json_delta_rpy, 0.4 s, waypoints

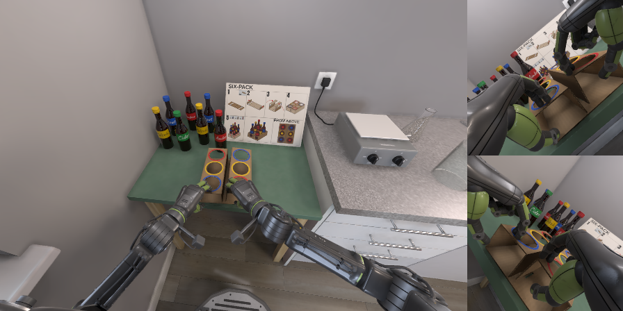R 441 47 80, 43 33 -84, 67 50 54, 43, tips 15 17 124, 23 75 125, 7 76 125, -10 40 66, -22 39 60. L 429 150 67, 55 -16 -82, -79 23 -57, 44, tips 15 -17 124, 24 -76 125, 6 -76 125, -10 -40 66, -21 -39 60. Base. Head 6 45. Camera 100 8 626, 70 8 -71, 11 -99 0

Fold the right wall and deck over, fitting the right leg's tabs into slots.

{"right": {"position": {"x": 0.3, "y": 0.9, "z": -4.5}, "rotation": {"roll": 0.0, "pitch": 0.2, "yaw": 0.0}, "thumb": {"thumb_x": -0.1, "thumb_y": -0.6, "thumb_z": 0.1}, "index": {"index_x": 0.0, "index_y": 1.0, "index_z": 0.0}, "middle": {"middle_x": -0.7, "middle_y": 0.3, "middle_z": -1.0}, "ring": {"ring_x": 0.4, "ring_y": 0.1, "ring_z": 0.7}, "little": {"little_x": 0.2, "little_y": 0.0, "little_z": 0.0}}, "left": {"position": {"x": -0.4, "y": 2.0, "z": -10.5}, "rotation": {"roll": 0.5, "pitch": 1.6, "yaw": 0.3}, "grip": 0.31, "thumb": {"thumb_x": -0.5, "thumb_y": -0.6, "thumb_z": 0.8}, "index": {"index_x": -1.1, "index_y": 6.5, "index_z": -0.7}, "middle": {"middle_x": -0.7, "middle_y": 2.1, "middle_z": 0.4}, "little": {"little_x": 0.3, "little_y": -0.1, "little_z": 0.1}}}
